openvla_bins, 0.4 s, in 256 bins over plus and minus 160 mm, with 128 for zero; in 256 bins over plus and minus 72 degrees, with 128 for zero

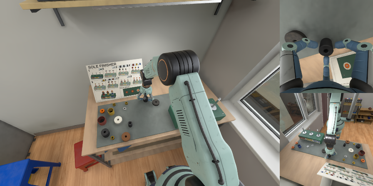R 46 44 875, 0 65 76, -77 -48 41, 48, tips 0 -32 133, 28 16 133, -27 16 132. Base. Camera 1534, 0 -65 -76

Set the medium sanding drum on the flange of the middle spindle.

128 131 133 128 128 128 63 128 130 127 124 126 127 131 126 127 128 128 128
